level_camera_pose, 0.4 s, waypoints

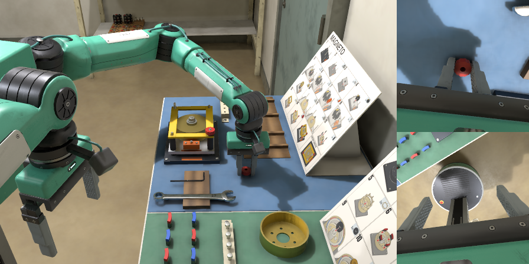R -202 446 426, 0 100 0, -32 0 -95, 110. L 118 732 870, 0 100 0, -100 0 0, 27. Base. Camera 731, -1 57 82, 100 2 0
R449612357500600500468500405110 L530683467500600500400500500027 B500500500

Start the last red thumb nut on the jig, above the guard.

L524664474500600500407500463001
